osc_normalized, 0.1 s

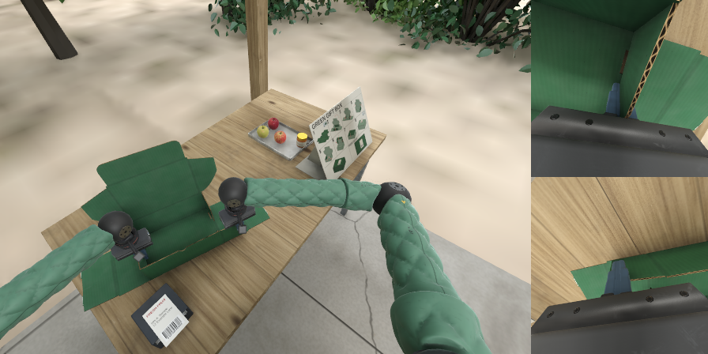R 665 -220 79, 0 0 -100, 7 100 0, 0. L 794 106 21, 0 0 -100, 5 100 0, 2. Base. Camera 244 -53 843, 56 -37 -74, -56 -83 -1

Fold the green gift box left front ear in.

[0.046, -0.015, 0.005, 0.000, 0.000, 0.000, 1.00, 0.000, 0.000, 0.000, 0.000, 0.000, 0.000, 1.00, 0.000, 0.000, 0.000]
